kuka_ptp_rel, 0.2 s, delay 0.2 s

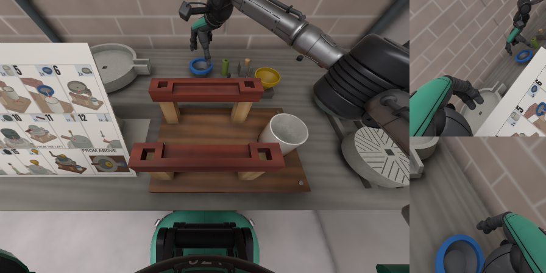R joints 101 10 -74 53 67 -60 12, 744 14 75, 0 0 -100, 86 50 0, 96, tips 15 -12 123, 24 104 125, 6 106 126, -10 41 66, -22 39 59. L joints 24 67 49 121 96 -96 -1, 433 380 298, 23 -10 -97, -88 41 -26, 50, tips 15 -14 124, 24 -79 126, 6 -79 126, -10 -40 66, -21 -39 59. Torso joints 100. Base. Head 0 42. Camera 221 0 384, 48 0 -88, 0 -100 0

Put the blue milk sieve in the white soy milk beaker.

R: PTP_REL {A1 -1.12, A2 -0.22, A3 -0.17, A4 -0.42, A5 -0.65, A6 1.10, A7 -0.06}
L: PTP_REL {A1 0.01, A2 -0.05, A3 0.08, A4 0.04, A5 0.01, A6 -0.07, A7 0.01}
L: GRIP(50.2)
